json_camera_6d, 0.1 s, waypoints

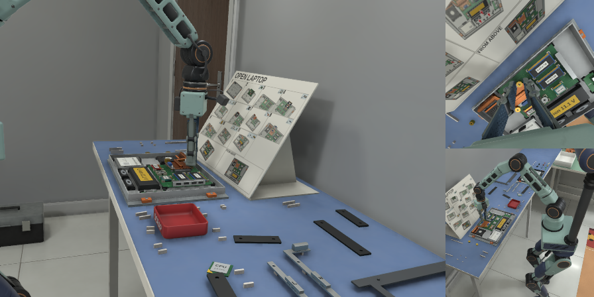R -86 24 1097, -6 97 24, -7 23 -97, 20. Base. Camera 329, 7 -97 -23
{"arm": {"position": [-0.086, 0.024, 1.097], "rotation": [0.996, 0.075, -0.053, -0.069, 0.231, -0.970], "gripper": 0.020}, "base": [0.000, 0.000, 0.000]}

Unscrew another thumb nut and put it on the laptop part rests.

{"arm": {"position": [-0.086, 0.024, 1.097], "rotation": [0.688, 0.211, -0.694, -0.723, 0.122, -0.680], "gripper": 0.020}, "base": [0.000, 0.000, 0.000]}
